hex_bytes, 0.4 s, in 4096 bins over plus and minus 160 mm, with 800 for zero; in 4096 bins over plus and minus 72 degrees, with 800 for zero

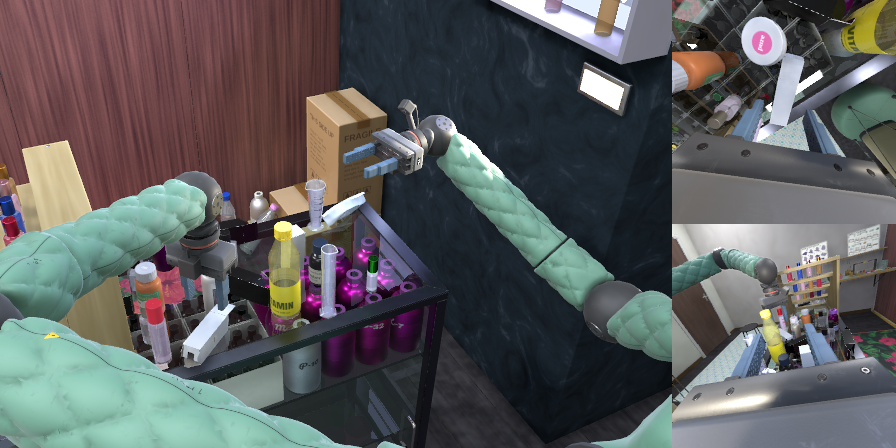R 59 698 1167, -80 0 -60, -60 0 80, 56. L -214 816 904, -1 100 1, 92 1 -39, 56. Base. Camera 916, 1 59 81, 100 -2 0

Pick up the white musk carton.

8008008008008008007D880C80D90D7ED7F78007D9800800800
